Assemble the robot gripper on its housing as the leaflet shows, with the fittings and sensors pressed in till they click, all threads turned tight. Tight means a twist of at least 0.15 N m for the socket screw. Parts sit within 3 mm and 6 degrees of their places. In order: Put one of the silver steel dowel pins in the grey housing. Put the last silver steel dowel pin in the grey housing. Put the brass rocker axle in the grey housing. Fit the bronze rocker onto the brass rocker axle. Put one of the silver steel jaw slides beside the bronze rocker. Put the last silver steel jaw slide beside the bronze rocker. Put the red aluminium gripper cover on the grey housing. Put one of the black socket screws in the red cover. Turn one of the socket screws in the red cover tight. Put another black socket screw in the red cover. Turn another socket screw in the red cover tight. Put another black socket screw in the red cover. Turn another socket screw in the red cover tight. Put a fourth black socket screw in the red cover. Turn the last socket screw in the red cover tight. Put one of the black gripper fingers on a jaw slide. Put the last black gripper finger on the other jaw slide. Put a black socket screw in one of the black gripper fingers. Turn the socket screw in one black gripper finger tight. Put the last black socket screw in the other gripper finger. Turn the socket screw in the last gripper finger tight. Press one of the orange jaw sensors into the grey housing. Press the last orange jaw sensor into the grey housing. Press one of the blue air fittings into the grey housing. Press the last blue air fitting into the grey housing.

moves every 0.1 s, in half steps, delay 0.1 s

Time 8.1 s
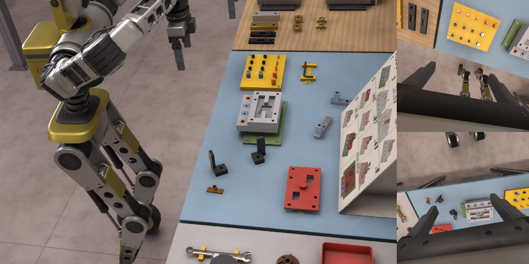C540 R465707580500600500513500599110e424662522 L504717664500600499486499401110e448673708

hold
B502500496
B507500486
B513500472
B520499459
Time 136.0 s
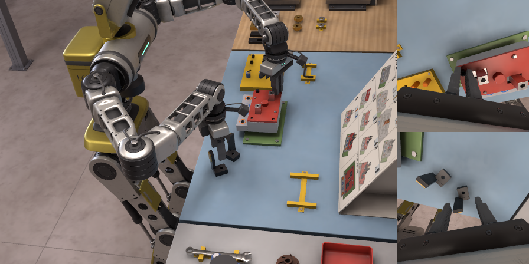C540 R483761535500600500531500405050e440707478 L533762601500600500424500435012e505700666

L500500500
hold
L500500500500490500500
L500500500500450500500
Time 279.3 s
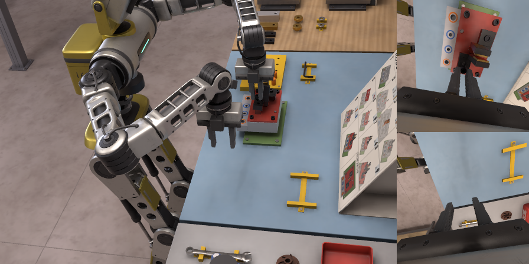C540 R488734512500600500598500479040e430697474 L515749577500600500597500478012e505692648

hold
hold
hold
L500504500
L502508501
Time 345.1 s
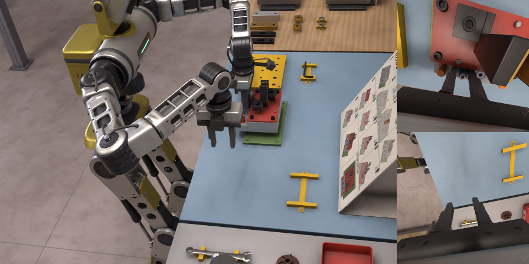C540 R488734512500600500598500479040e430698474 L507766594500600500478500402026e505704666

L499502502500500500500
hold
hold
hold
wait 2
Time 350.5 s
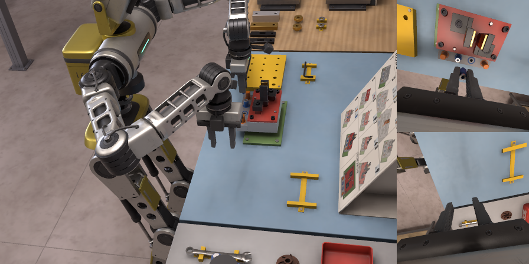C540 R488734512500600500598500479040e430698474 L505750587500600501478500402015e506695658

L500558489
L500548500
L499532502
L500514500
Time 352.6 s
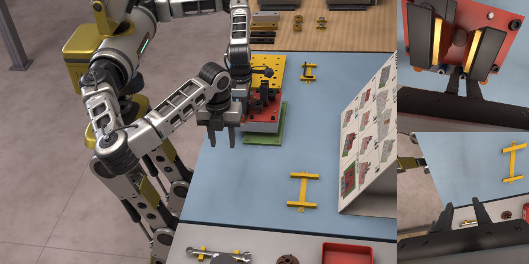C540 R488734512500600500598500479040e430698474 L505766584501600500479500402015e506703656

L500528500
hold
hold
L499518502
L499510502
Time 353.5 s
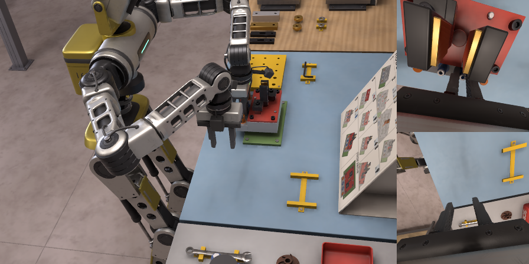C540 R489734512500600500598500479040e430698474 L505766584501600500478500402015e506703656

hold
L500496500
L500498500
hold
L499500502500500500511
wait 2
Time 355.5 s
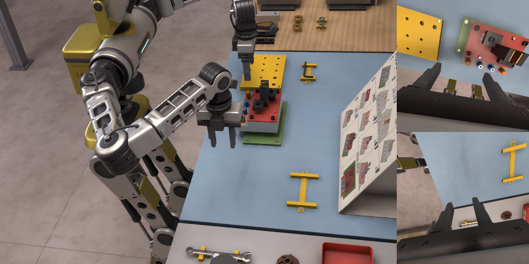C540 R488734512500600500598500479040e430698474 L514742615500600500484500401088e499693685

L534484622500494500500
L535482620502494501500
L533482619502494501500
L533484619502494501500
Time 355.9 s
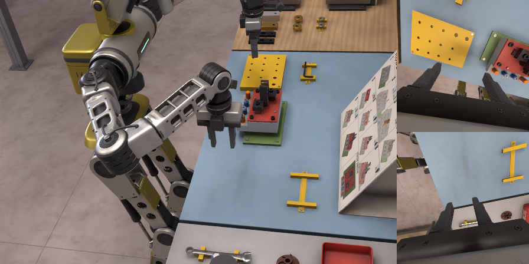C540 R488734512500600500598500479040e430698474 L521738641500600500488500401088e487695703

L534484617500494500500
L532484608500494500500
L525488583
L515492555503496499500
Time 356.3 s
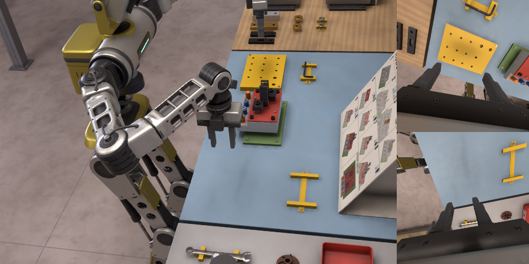C540 R488734512500600500598500479040e430698474 L528735663500600499491499400088e477696712

L508494527
hold
L502500501
hold
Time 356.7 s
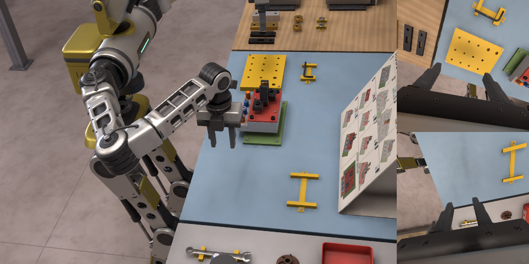C540 R488734512500600500598500479040e430698474 L529735667500600500493500400088e476696713

hold
hold
hold
hold
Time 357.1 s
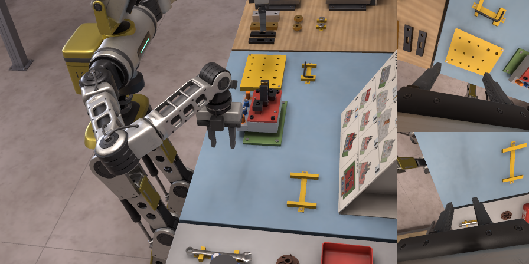C540 R488734512500600500598500479040e430698474 L529735667500600500493500400088e476696713

hold
hold
hold
hold
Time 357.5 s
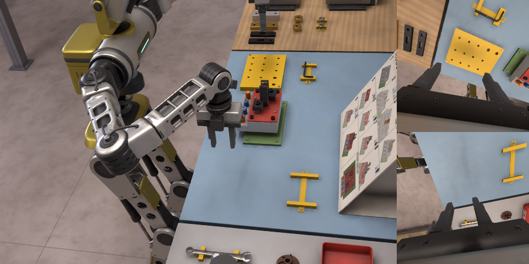C540 R488734512500600500598500479040e430698474 L529735667500600500493500400088e476696713

done
